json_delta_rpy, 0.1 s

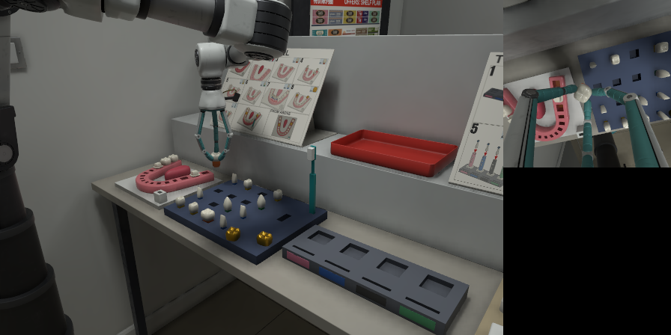R 521 -251 103, 0 0 -100, -93 -36 0, 26, tips 0 -28 200, 12 9 201, -13 9 201. Base. Camera -445 -721 466, 88 32 -36, 33 -94 -3

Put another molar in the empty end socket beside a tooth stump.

{"arm": {"position": {"x": 10.1, "y": 12.8, "z": -4.9}, "rotation": {"roll": -0.1, "pitch": -0.2, "yaw": 5.8}, "grip": 0.07}}
